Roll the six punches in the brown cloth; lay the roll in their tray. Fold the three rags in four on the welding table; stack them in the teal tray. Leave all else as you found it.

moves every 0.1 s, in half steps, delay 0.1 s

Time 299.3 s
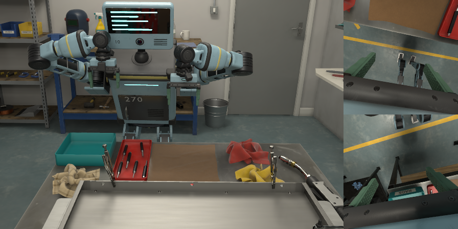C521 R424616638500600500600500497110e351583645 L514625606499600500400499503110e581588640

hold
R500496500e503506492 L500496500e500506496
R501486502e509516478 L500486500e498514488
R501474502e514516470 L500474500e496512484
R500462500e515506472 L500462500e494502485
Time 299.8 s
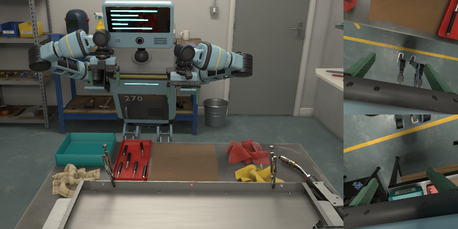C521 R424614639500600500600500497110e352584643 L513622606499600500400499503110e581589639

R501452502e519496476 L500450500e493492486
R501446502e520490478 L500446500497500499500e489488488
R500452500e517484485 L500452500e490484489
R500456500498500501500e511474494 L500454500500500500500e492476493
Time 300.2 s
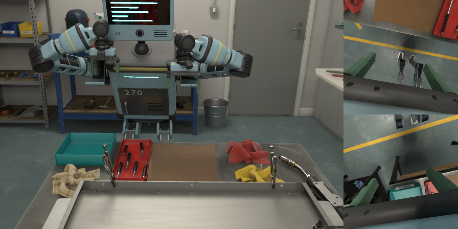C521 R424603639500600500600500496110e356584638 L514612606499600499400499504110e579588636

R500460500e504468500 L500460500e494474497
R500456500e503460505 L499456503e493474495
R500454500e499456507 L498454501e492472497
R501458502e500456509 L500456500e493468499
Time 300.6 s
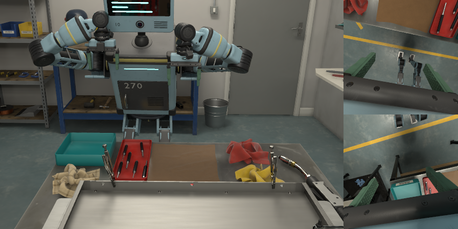C521 R424593639499600499600501496110e358577637 L513602606499600499400499504110e577583635

R500462500e499462507 L500462500e496468502
R500460500e499460507 L500460500e497464504
R500456500e498454510 L500454500e497456508
R500456500e499454512 L500456500e497454508
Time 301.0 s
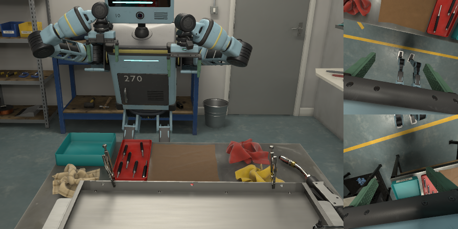C521 R424583639499600499600501496110e358565640 L514591606499600499400499503110e576573635

R500460500e498460510 L500462500e497460508
R500468500e497464513 L500470500e496464509
R501478497e496468513 L499478498e498466510
R501492497502500499500 L501494497502500499500
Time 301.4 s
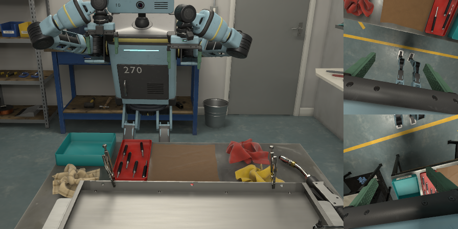C521 R424576639499600499600500496110e357559642 L513585606499600499400499503110e575566637

R499502498 L501504497
hold
R500496500
hold
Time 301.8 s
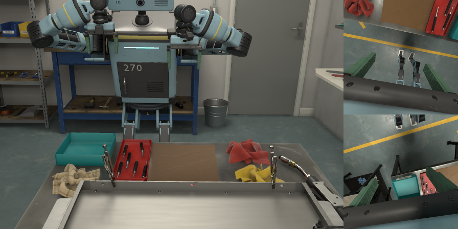C521 R424576638500600500600500496110e357557642 L513585605500600500400500503110e575565637

hold
B502502500
B508506500
B515511500
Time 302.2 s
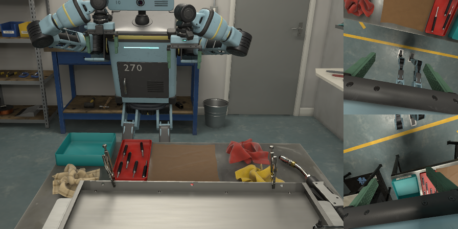C521 R424576638500600500600500496110e357557642 L514585605500600500400500503110e576564637

B523517500
B530523500
B535527500
B540530500
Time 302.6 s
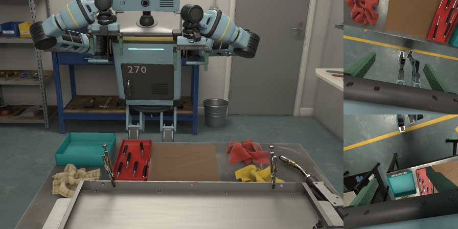C521 R432576627500600500600500496110e364557633 L521585594500600500400500503110e582564628

B544533500
B546535500
B547536500
B547536500
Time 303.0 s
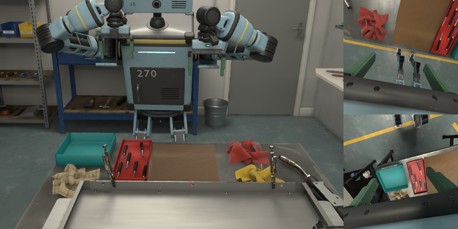C521 R446576607500600500600500496110e377557614 L535585574500600500400500503110e595564609

B546535500
B543533500
B540530500
B535527500
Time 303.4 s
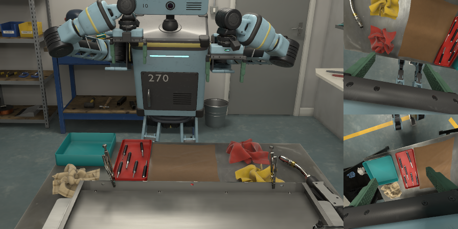C521 R462576585500600500600500496110e394557589 L551585552499600500400499503110e613564584

B529522500
B522517500
R496498505500500500500 B515512500
B508506500
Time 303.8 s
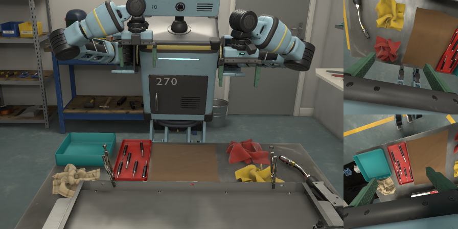C521 R469576575500600500600500496110e401557580 L559585542499600500400499503110e619564575

hold
hold
L497498504
hold
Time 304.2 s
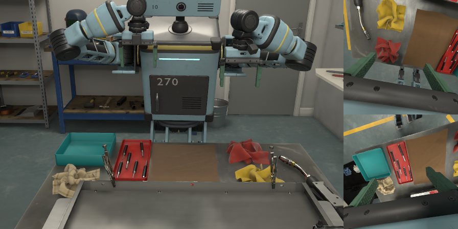C521 R469576574500600500600500496110e402557578 L559585541500600500400500503110e621564573

hold
R502500499
hold
hold
hold
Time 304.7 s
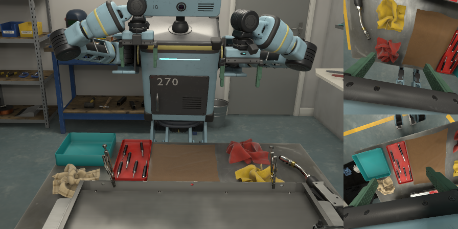C521 R470576574500600500600500496110e403557578 L559585541500600500400500503110e621564573

R500504500500500500495
R500518500e492498506
R500538500500498500491e482496514
R500558500500496500500e475500517
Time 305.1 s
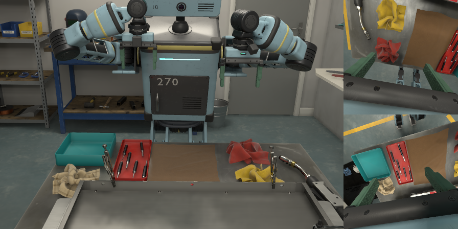C521 R470580574500600500600500497096e401557579 L559585541500600500400500503110e621565573

R500572500500496500489e475502517
R500586500500496500500e481524507
R500596500500494500487e486544498
R501604502499494498500e485558497
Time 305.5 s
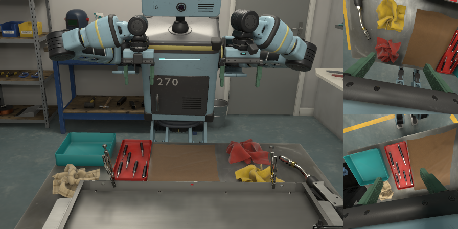C521 R470595574499600500600501500078e397559581 L559585541500600500400500503110e621565573

R501608502499494498488e486558498
R501610502500494500500
R500606500500494500489
R501602502500494500500
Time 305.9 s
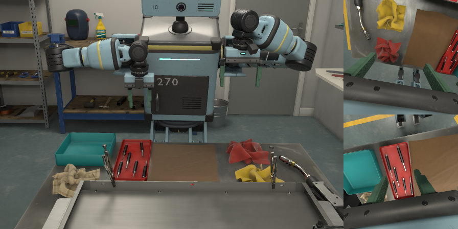C521 R470619574499600500600501504053e395571580 L559585541500600500400500503110e621564573

R501596502500494500492
R501584502
R500572500499496498496e498534505
R500554500497496499500
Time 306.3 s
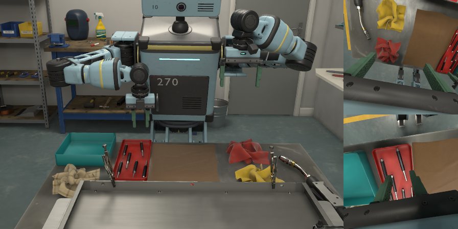C521 R470639574500600501600500508036e395584580 L559585541500600500400500503110e621564573

R500538500
R501520502
hold
R500500500
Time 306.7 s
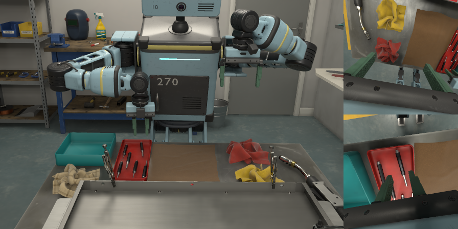C521 R470645574500600500600500509036e394588581 L559585541500600500400500503110e621564573

hold
R500504500500500500497
R503520501500498500497
R503536501
R503548501500496500500
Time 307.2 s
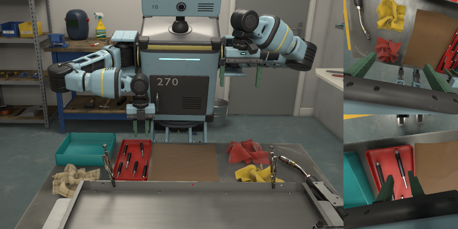C521 R471648574500600500599500510033e395589581 L559585541500600500400500503110e621564573

R501550502
R501542502500498500500
R501530502
R500524500
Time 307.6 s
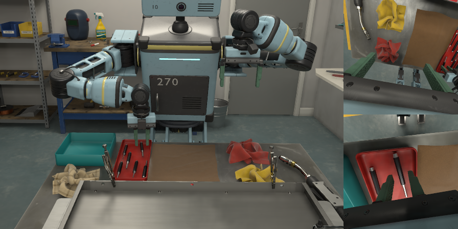C521 R471658575500600500599501512033e395595582 L559585541500600500400500503110e621564573

R500520500
R500514500
R500508500
R500504500
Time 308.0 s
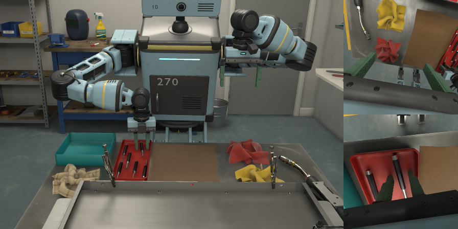C521 R471662575500600500599500512033e396597582 L559585541500600500400500503110e621564573

hold
hold
R500500500500500500467
hold
hold
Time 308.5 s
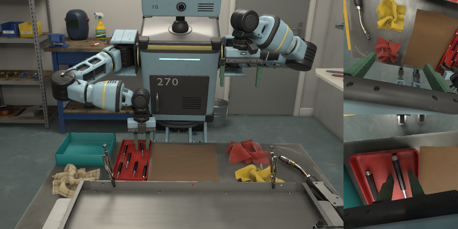C521 R471662575500600500599500512028e396598582 L559585541500600500400500503110e621564573

hold
hold
hold
R502484499
R501468497
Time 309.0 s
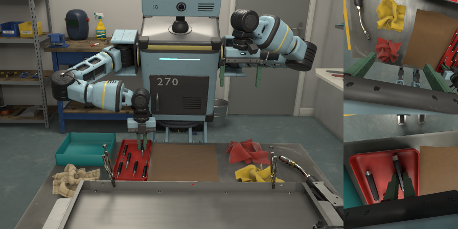C521 R471662575500600500599500512012e396598582 L559585541500600500400500503110e621564573

R503460496500498500500
R503460496
R504472495500496500500
R507488496500494500500
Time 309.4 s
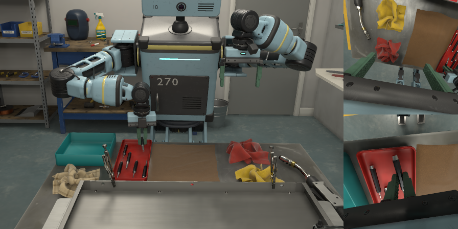C521 R471654574500600500599500513012e396594581 L559585541500600500400500503110e621564573

R511498494500492500500
R513500491500488500500
R515500490500484500500
R518498491500482500500
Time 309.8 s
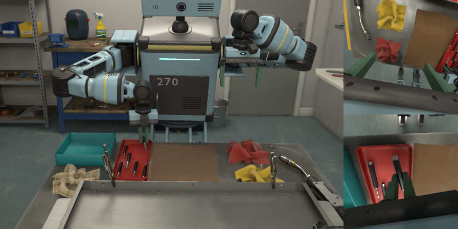C521 R474653573500600500598500519012e398593579 L559585541500600500400500503110e621564573

R522500491500478500500e522492482
R525500487500474500500
R527500486500472500500
R528498485500470500500
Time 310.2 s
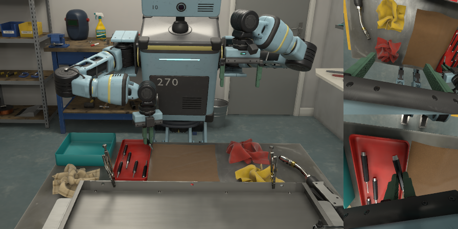C521 R478653570500600500594500535012e402592576 L559585541500600500400500503110e621565573

R529500487500468500500
R531500486500466500500
R533500485500464500500
R535500484500464500500
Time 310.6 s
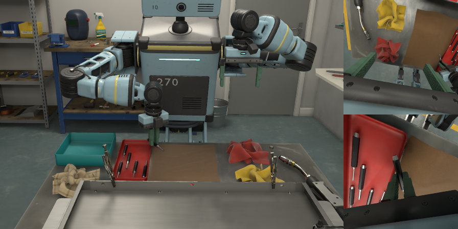C521 R484653567500600500583500556012e409592572 L559585541500600500400500503110e621564573

R536500483500464500500
R536500482499464498500
R536500482497464499500
R535500484498464501500
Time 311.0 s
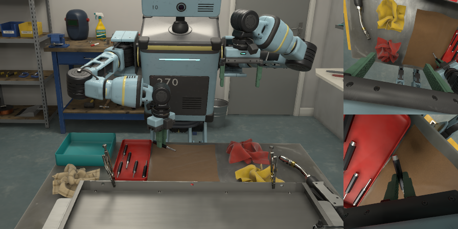C521 R493653563500600500562500579012e418591567 L559585541500600500400500503110e621564573

R535500484500464500500
R534500483500464500500
R534500483500466500500
R532500483500470500500
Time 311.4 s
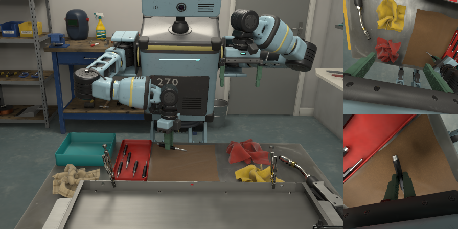C521 R499653560500600500541500591012e424591565 L559585541500600500400500503110e621564573

R532500483500472500500
R530500484499474498500
R527500486499478498500e527490495
R518500491500484500500e531434491
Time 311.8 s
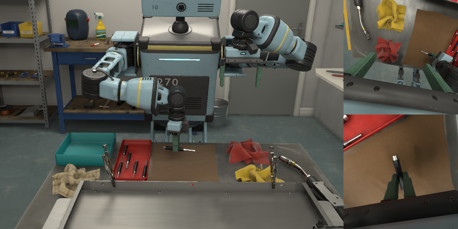C521 R506654556500600500520500598012e431590564 L559585541500600500400500503110e621564573

R508500494498492501500e528412490
Re513448495
hold
hold
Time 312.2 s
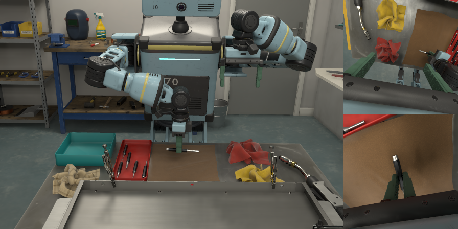C521 R509654555500600499513501599012e436578562 L559585541500600500400500503110e621565573

R499500498502504499500
R500500500500524500500
R500500500500548500500
R500498500500564500500
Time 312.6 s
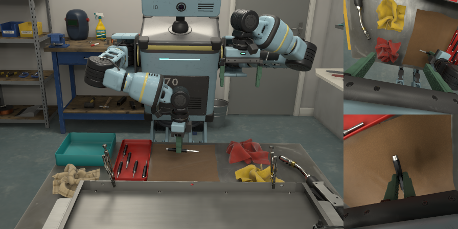C521 R509654555500600500520500598012e436578562 L559585541500600500400500503110e621564573

R500500500500572500500
R500500500500578500500e500496500
R500500500499584498500
R500498500499590498500
